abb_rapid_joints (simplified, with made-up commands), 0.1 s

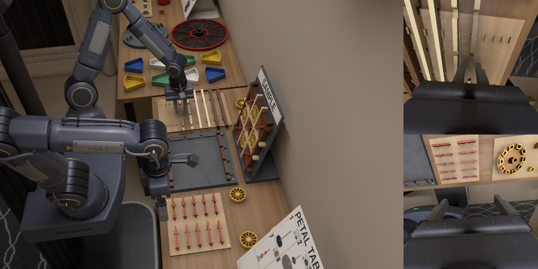R joints 4 -7 1 110 -21 76 1, 322 -307 239, 0 0 -100, 0 -100 0, 110. L joints 13 29 6 114 -37 40 -69, 410 268 24, 0 1 -100, -100 0 0, 24. Torso joints 433. Base. Camera 372 -904 1073, 7 69 -72, 99 -13 -3
T_ROB_R: MoveAbsJ [4.3,-7.1,0.6,110.4,-20.5,76.3,1.1], v10, fine, tool0;
T_ROB_R: g_MoveTo 110.0;
T_ROB_L: MoveAbsJ [13.3,28.9,6.1,114.0,-37.4,40.3,-68.6], v10, fine, tool0;
T_ROB_L: g_MoveTo 24.2;
Set_torso [433.3];
Set_base [0.0,0.0,0.0];

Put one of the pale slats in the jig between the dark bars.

T_ROB_L: MoveAbsJ [13.6,28.9,6.1,114.0,-37.3,40.2,-68.9], v20, fine, tool0;
T_ROB_L: g_MoveTo 0.2;
Set_base [0.0,-0.1,0.0];
